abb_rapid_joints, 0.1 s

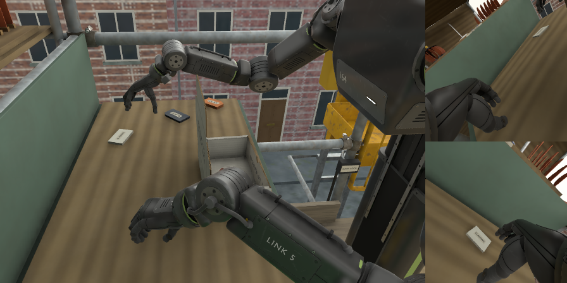R joints 28 33 -13 90 25 -71 22, 612 -327 116, 8 4 -100, 98 -17 8, 74, tips 13 -4 104, 18 83 106, 4 82 105, -11 83 102, -24 82 89. L joints 26 41 -39 110 29 -56 25, 540 150 98, 19 -8 -98, -90 38 -21, 26, tips 13 -20 104, 18 -59 105, 3 -59 105, -10 -59 102, -23 -61 91. Torso joints 760. Base. Camera 478 535 559, -9 -83 -56, -100 10 1
T_ROB_R: MoveAbsJ [28.4,32.9,-13.4,90.2,25.4,-71.0,22.5], vmax, fine, tool0;
T_ROB_R: g_MoveTo 74.2;
T_ROB_R: Set_thumb [12.9,-4.0,104.4];
T_ROB_R: Set_index [17.8,83.1,105.6];
T_ROB_R: Set_middle [3.5,82.5,104.9];
T_ROB_R: Set_ring [-10.8,83.0,102.3];
T_ROB_R: Set_little [-23.5,82.5,88.7];
T_ROB_L: MoveAbsJ [25.8,40.8,-39.2,110.3,29.2,-56.1,25.0], vmax, fine, tool0;
T_ROB_L: g_MoveTo 26.3;
T_ROB_L: Set_thumb [12.7,-19.8,104.3];
T_ROB_L: Set_index [17.5,-58.8,105.1];
T_ROB_L: Set_middle [3.4,-58.6,105.4];
T_ROB_L: Set_ring [-10.3,-58.9,102.1];
T_ROB_L: Set_little [-22.7,-61.0,91.4];
Set_torso [760.4];
Set_base [0.0,0.0,0.0];

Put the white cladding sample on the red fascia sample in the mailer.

T_ROB_R: MoveAbsJ [41.3,23.6,-18.3,68.0,16.6,-66.4,25.9], vmax, fine, tool0;
T_ROB_R: g_MoveTo 74.0;
T_ROB_R: Set_thumb [13.0,-3.9,104.4];
T_ROB_R: Set_index [17.7,82.5,105.6];
T_ROB_R: Set_middle [3.6,82.4,105.8];
T_ROB_R: Set_ring [-10.7,83.1,102.3];
T_ROB_R: Set_little [-23.7,82.8,88.5];
T_ROB_L: MoveAbsJ [25.8,40.9,-39.2,110.4,29.2,-56.0,25.0], vmax, fine, tool0;
T_ROB_L: g_MoveTo 26.1;
T_ROB_L: Set_thumb [12.8,-20.1,104.2];
T_ROB_L: Set_index [17.7,-59.1,105.4];
T_ROB_L: Set_middle [3.4,-57.9,105.2];
T_ROB_L: Set_little [-22.8,-60.3,91.3];
